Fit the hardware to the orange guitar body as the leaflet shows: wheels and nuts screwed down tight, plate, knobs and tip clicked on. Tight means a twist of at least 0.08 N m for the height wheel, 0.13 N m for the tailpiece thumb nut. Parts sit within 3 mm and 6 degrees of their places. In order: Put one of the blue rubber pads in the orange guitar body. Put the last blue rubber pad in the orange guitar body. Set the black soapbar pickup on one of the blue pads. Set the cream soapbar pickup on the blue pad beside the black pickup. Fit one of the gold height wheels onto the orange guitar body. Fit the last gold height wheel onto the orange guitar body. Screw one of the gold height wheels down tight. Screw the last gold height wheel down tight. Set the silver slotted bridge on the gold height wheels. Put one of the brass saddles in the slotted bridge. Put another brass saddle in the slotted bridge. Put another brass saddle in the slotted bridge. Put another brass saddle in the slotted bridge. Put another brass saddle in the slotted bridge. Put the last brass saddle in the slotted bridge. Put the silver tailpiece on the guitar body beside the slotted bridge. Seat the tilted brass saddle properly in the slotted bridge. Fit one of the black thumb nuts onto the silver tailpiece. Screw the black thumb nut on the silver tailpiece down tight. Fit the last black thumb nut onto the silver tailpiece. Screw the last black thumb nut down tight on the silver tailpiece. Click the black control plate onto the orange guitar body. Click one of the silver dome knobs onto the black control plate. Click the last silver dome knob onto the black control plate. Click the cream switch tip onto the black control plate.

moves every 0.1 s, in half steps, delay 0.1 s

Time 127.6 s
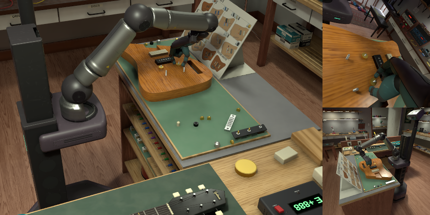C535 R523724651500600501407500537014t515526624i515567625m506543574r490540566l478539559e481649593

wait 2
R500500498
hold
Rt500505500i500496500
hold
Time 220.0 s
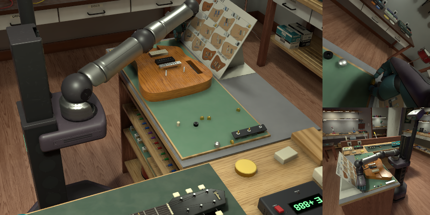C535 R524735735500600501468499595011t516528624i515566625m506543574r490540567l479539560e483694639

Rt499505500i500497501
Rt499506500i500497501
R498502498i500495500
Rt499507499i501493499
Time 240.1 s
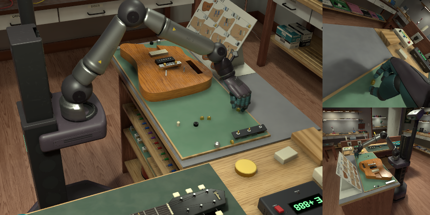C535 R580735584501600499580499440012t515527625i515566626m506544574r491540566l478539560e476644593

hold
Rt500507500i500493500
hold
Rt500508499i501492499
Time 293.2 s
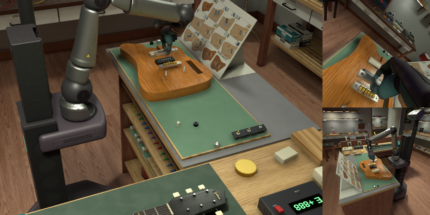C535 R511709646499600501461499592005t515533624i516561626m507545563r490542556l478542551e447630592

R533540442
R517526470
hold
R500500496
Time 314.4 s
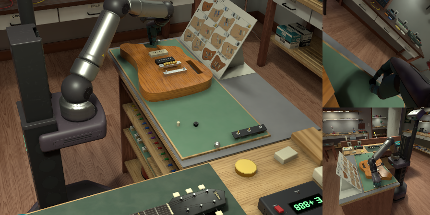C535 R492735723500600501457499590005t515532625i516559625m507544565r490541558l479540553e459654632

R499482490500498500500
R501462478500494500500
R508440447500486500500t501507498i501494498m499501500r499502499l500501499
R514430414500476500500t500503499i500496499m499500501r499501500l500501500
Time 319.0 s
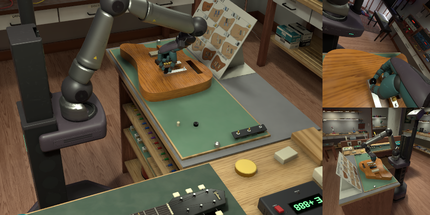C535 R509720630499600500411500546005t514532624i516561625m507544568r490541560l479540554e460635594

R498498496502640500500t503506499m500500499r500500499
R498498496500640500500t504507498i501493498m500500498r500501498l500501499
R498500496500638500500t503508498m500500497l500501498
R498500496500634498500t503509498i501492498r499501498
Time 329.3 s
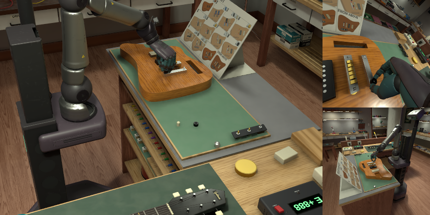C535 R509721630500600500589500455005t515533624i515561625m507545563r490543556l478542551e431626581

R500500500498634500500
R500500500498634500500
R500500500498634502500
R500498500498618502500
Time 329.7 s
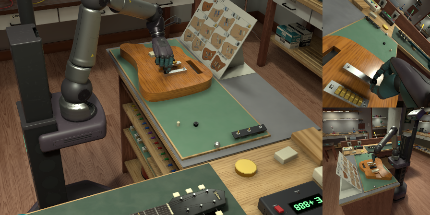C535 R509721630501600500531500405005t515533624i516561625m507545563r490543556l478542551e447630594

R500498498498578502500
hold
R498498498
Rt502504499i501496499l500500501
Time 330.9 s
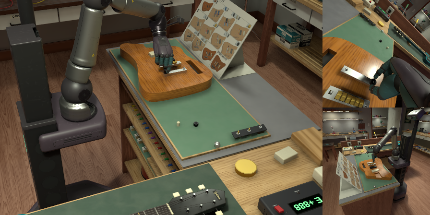C535 R509720630500600499540500408010t515530624i516564625m507545563r490542557l478542551e446630595

R500498498500366500500t500498500i500501500m500500504r500500504l501497503
R498498498500366498500m500499504r500499503l500499503
R498498496502376498500m500497505r500497504l501499505
R498498496502388498500m499498505r500498504
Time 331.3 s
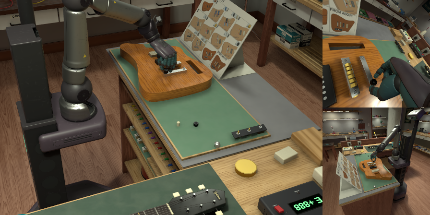C535 R509720630500600499593500463012t515528624i516566625m507544567r490541560l478540554e432626582

R498498496502400500500r500499503l501499504
R500498498502414500500m500500502r500500502l500500502
R502498498502428498500i499500500m500500502r500500502l500500502
R502498496502436498500m500501502
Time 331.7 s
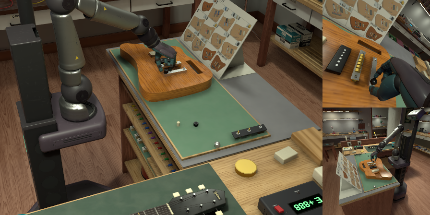C535 R508720630500600499598500520011t515528624i516566625m506542572r490539564l479539559e421626574

R502498496502440500500r500501501
R502498498502440500500m500501501r500501501
R502498498502440500500m500501501
R502498498502440500500
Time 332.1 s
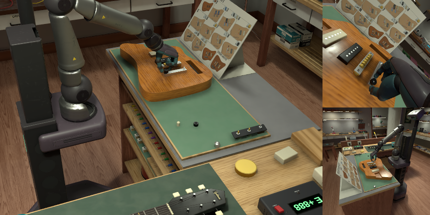C535 R509720630500600500585500553011t515528624i515566625m506543573r490540566l479539560e420626573

R500498500502438500500
R500498500502434498500
R500498500502422498500
R500498500502408500500
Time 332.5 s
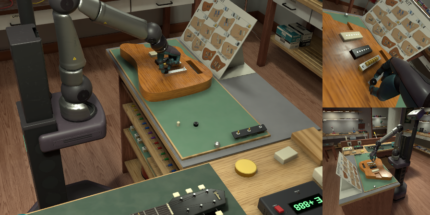C535 R509720630500600500561500580012t515528624i515566625m506543574r490540566l479539560e423626575

R502498500502392500500
R502498500502378500500
R502498498502370500500
R500500498500366500500
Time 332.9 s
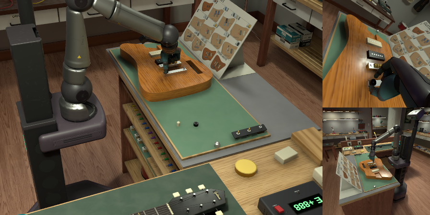C535 R509719630501600500502500600012t515528624i515566625m506543574r490540566l479539560e434627583

R498502498500366502500e607534554
R498504498500366502500
R498506496498366502500
R498506496498366502500
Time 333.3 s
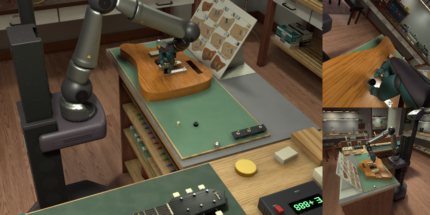C535 R509720630500600501431499572012t515528624i515566625m506543574r490540566l479539560e452631591

R498504496498392502500
R500502498498434502500
hold
hold
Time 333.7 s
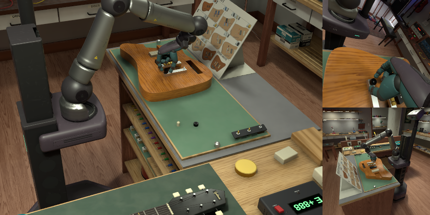C535 R509721630499600501403499524012t515528624i515566625m506543574r490540566l479539560e461636597

hold
Rt500501500i500499500
Rt500505500i501495500
hold
Rt499504500i500495500
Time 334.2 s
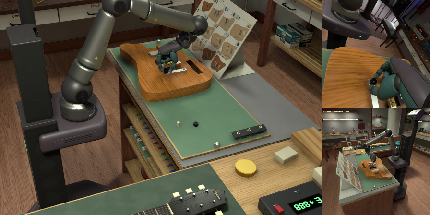C535 R509721630499600500403499522008t515531624i516563626m506544574r490540566l479539560e462637597

Rt500501500i500499500
Rt500505498i500495498m500500499r500500499l500500499
Rt501507498i501493498m500500497r500500497l501500497
R498498498500528500500t501508498i501492498
R498498496500570498500m500500497r500500497l501500497e470482485
R498498496500608498500m500500497r500500497
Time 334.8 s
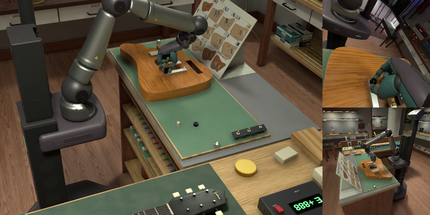C535 R509721630499600500403499525005t515532624i515561625m506544572r490540564l479539557e462637597

R498498496502626498500t501508498i501493498m500500497l500500498
R500498498502632500500t502509498i501493498m500500497r500500497l500500498
R500498496502634500500m500500497l500501498
R500498498502634500500t503509498m500500497r500501497l500501498
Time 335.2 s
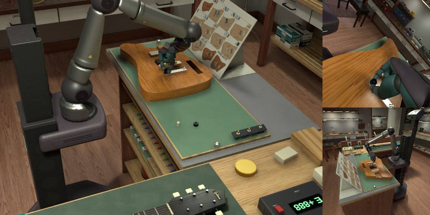C535 R509721630500600500439500580005t514532624i516560625m507544568r490540560l479539555e452631592

R498498498500636498500
R498498498500630498500m500500497r500501498l500501498
R498498498500618498500
R498500496502606498500
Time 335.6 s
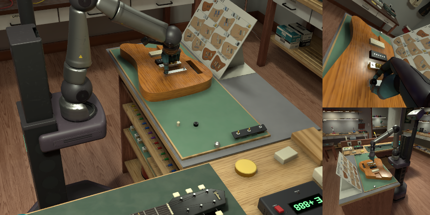C535 R509721630500600500513500599005t514532624i516560625m507544565r490541558l479541552e435627583

R498500498502590498500t504508498m500501499r499501499l500501499
R498500498500576498500
R498498498500564498500
R498498500500560498500
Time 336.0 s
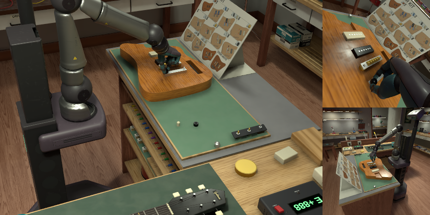C535 R509721630500600500564500577005t515533624i515561625m507545563r490542556l478542551e424626576

R498498500500558498500
R498500500500558498500
R498500500500556498500
R498500498500556498500
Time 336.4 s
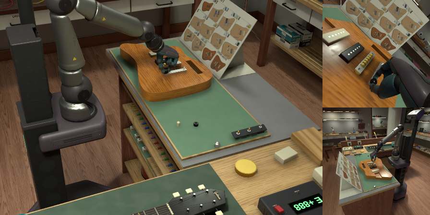C535 R509721630500600500586500550005t516533624i515561626m507545563r490542556l478542551e420626573

R500498498498558500500
R500500498498566500500
R500498498498580498500t501506498i501491497r500501499
R500498498498590498500
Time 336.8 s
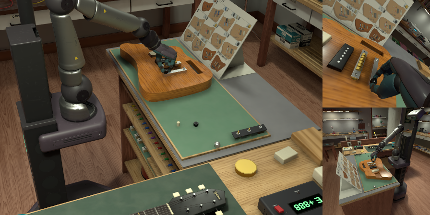C535 R509721630500600500598500519004t516534624i515562626m507545563r490542556l478542551e421626574

R500498500498606498500
R500498500500618498500
R500498500500630498500
R500498498498632498500
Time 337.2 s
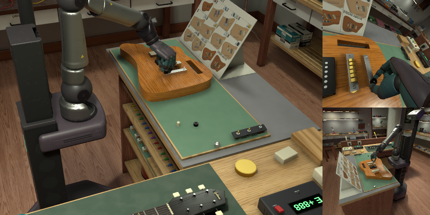C535 R509721630500600500592500461005t516533624i515561625m507545563r490543555l478542551e430626581

R498498500498634500500
R498498498498634500500
R498498498498634500500
R498498500498628500500
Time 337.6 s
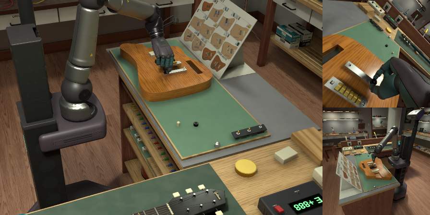C535 R509721630501600500538499408005t516533624i516561625m507545563r490543555l478542551e445630594

R500498500500594500500
R500498498500552500500
Ri501494498
Rt501504499i501496499m500500501r500500501l501499501
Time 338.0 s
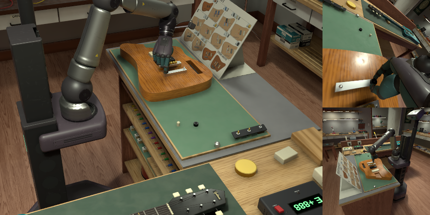C535 R509721630500600499479499402005t515533624i516561625m507545563r490543555l478542551e454635602

Rt500503499i500497499m500499503r500499503l501499502
Rm500499504r500499503l501499503
R500496498500480500500t500502500i500498500m500500501r500500501l500500501
R498494498500440500500t500501500i500499500m500500498r500500498l500500499
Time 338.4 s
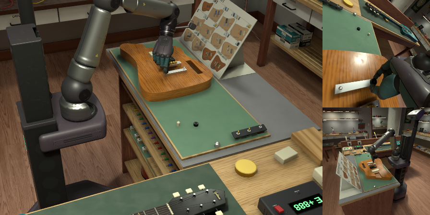C535 R509721630500600499477499403005t515532624i515561625m507544565r490542558l479541553e454635602

R498490498502400502500t500498500i500502500m500501497
R498492496502376502500t500496500i500503500r500501498l500501499
R500494496500368500500r500501499l500501499
R500498496500366498500m500500502r500500501l500500501
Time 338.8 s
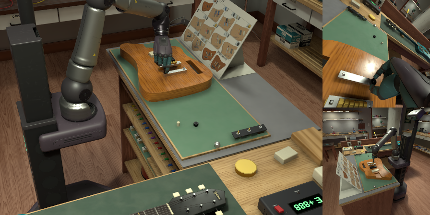C535 R509720630500600500523500403009t515530624i515564625m507545563r490542556l478541552e447631596

R500498498500366498500t500499500i500501500m500501504r500499504l501498503
R498498498500366500500t500499500i500501500m500499506l500499503
R498498498500370500500m499499503r500499506l501498505
R498498496500382500500m499498505r500499505l500500503
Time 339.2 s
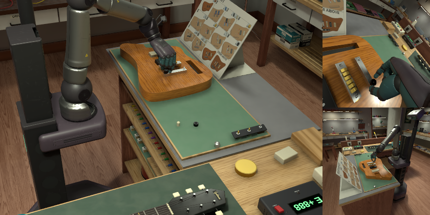C535 R509720630500600499585500448012t515528624i515566626m507545567r490541560l478540554e433626583

R498500496502394500500m500499505r500499505l500500503
R500500496502410500500m500500505r500500502l500500502
R500498498504424498500r500500501
R502496498504434498500r500500501
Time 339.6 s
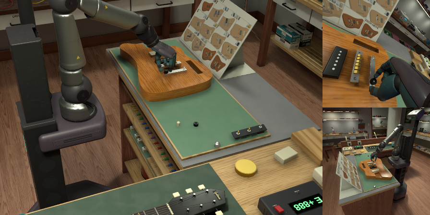C535 R508720630500600499599500510012t515528624i515566626m506543573r490540565l478540558e422626575

R502496498502440500500l501500501
R502498498500440500500
R502498498500440500500l500499501
R502500498502440500500
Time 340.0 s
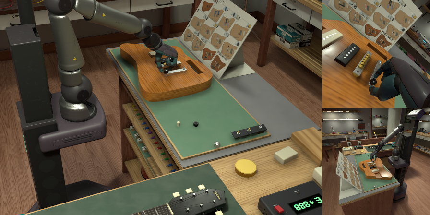C535 R509720630500600500589500546012t515528624i515566626m506544574r490540566l479540559e420626573

R500498498502440500500
R500498500502440500500
R500498500502430500500
R500498500502414500500
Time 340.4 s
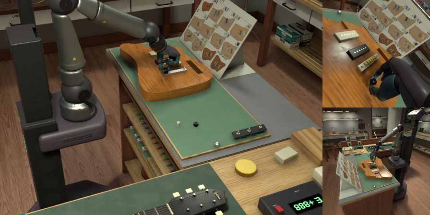C535 R509720630500600500568500573012t515528624i515566626m506544574r490540566l478539560e422626575

R502498500502398498500
R502498500502384498500
R502498498502374500500
R500500498502368502500
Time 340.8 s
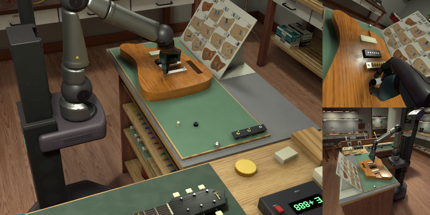C535 R509720630501600500520500598012t515528624i515566626m506544574r490540566l478539560e432626582

R498500498500366502500
R498504498500366502500e601536554
R498504498498366502500
R498506496498366502500
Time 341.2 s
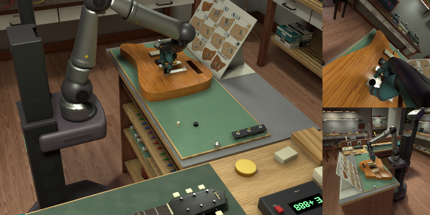C535 R509720630501600501446500584012t515528624i515566626m506544574r490540566l478539560e449630591

R498506496498374502500
R498504496498412502500
hold
hold
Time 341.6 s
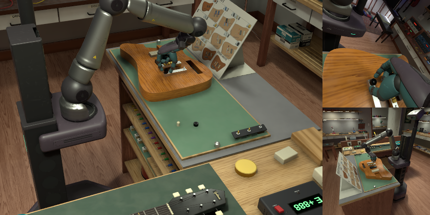C535 R509721630500600501404499528012t515528624i515566626m506544574r490540566l478539560e461636598

R500498498
hold
Rt500501500i500498500
Rt500505500i500494500
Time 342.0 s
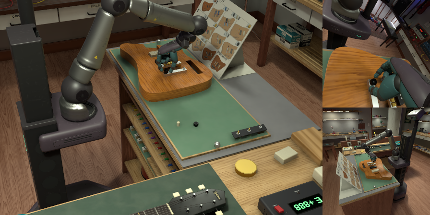C535 R509721630499600500403499522012t515528624i515566626m506544574r490540566l478539560e461637598

hold
Rt500505500i500494500
Rt500500499i500498499
Rt500504499i501494498m500500499r500500499l501500499
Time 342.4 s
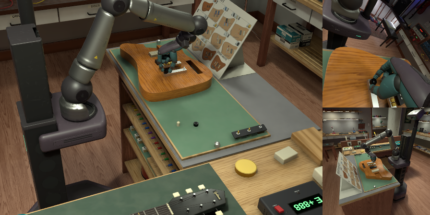C535 R509721630499600500403499522006t515531624i515561626m506544574r490540566l478539560e461637598

Rt501509498i502490497m500500497r500500497l501500497
R500500496500526500500t501509498
R500498496500568500500m500500497r500500497l501500497
R500498496500608500500m500500497r500500497l501501497e452472471
R498498496502628498500m500500497r500500497
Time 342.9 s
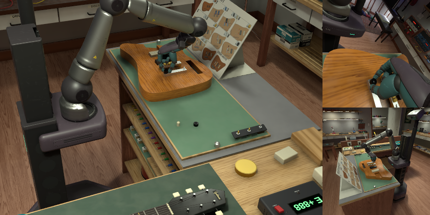C535 R509721630499600500410499543005t514532624i516560626m506544571r490540563l479539556e460636597

R500498498502634498500t503508498m500500497r500500497l500500498
R500498498502634498500m500500497r500500497l500500498
R500498498502636500500
R498500496502636500500m500500497r500501498l500501498
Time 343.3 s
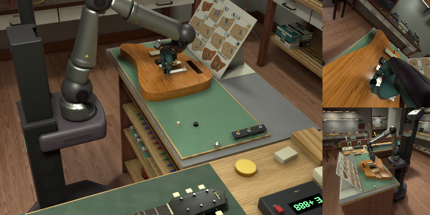C535 R509721630500600500465500594005t514532624i516560626m506544567r490540559l479539553e448630591

R498500496502630500500
R498498496500618498500
R498498496500608498500m500501498r499501499l500501499
R498498496500590498500
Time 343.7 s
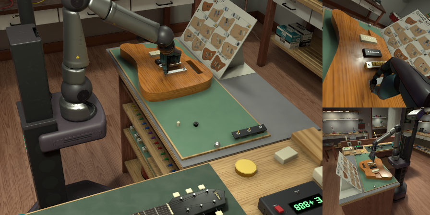C535 R509721630500600500537500593005t514532624i516560626m506544564r490541558l479540552e431626581

R498500498500576498500
R498500498500564498500t504507498r500501499l500501500
R498500498500560498500
R498498498500558498500
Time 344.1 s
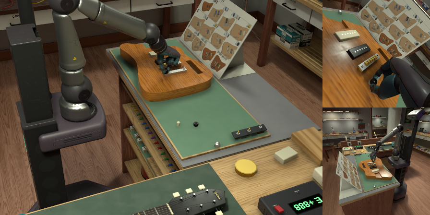C535 R509721630500600500574500568005t515533624i516561626m506545563r490542556l478542551e423626575

R498500498500558498500
R498500498500558498500
R498500498500558498500
R498498498500558500500
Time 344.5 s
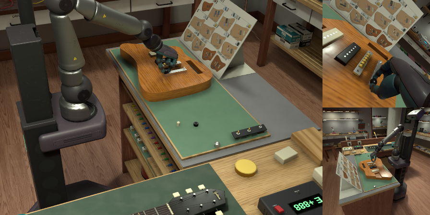C535 R509721630500600500592500540005t516533624i516561626m506545563r490542556l478542551e420626573

R498500498500566500500
R500498498500578500500
R500498498498590498500
R500498500498606498500
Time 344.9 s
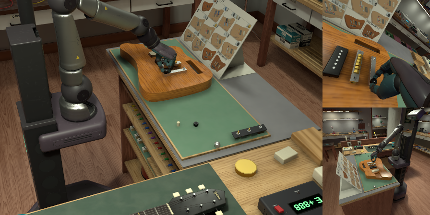C535 R509721630500600501600500501005t516533624i516561626m506545563r490542556l478542551e422626575

R500500500498620498500
R500500500498630498500
R500498500498634498500
R498498500498634500500
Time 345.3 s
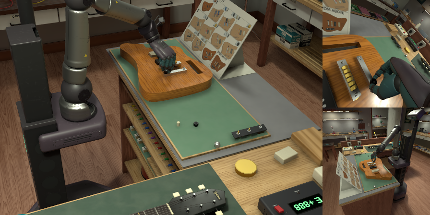C535 R509721630501600500577499437005t516532624i516560626m506545563r490542556l478542551e433626584

R498498500498634500500
R498500500498634500500
R498500500500630500500
R498498500500594500500
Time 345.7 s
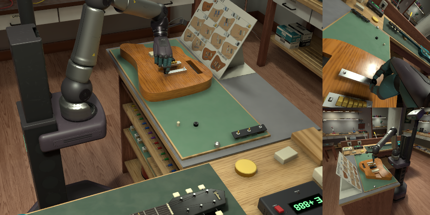C535 R509721630501600499510499400005t516532624i516560626m506545563r490542556l478542551e447631598

R500498498500552502500t501508498r500501499
hold
Rt500506498i500492497r500501500
Rt501503499i500495498m500500501r500500501l501499501
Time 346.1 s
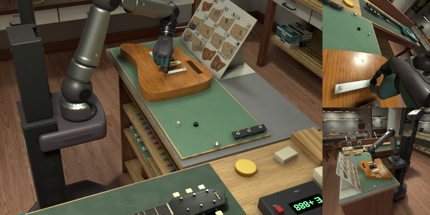C535 R509721630500600499478499402005t516532624i516560626m506545563r490543556l478542551e453635603

Rm500499503r500499502l501499502
R498496500500480500500t501502500i501497500m500500501r500499501l500500501
R498492498500440500500t500501500i500499500m500500499r500500499l500501499
R498490498502400500500t500498500i500501500
